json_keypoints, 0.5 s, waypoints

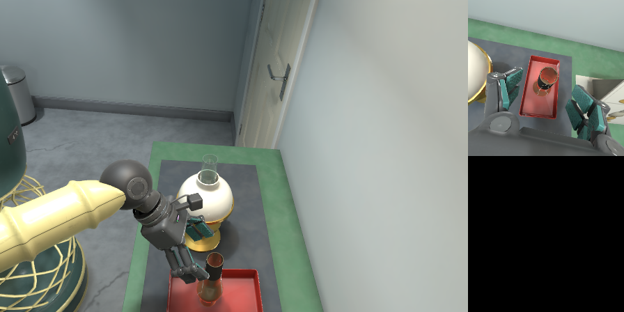R 754 -418 197, 60 -4 -80, -10 -99 -2, 89. Camera 722 -822 809, 13 76 -64, 99 -5 14
{"arm": {"points": [682.0, -412.8, 293.4, 759.2, -363.9, 198.4, 748.4, -472.5, 196.4]}}

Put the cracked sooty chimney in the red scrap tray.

{"arm": {"points": [637.1, -407.5, 355.2, 714.2, -356.3, 259.7, 703.0, -470.3, 258.3]}}
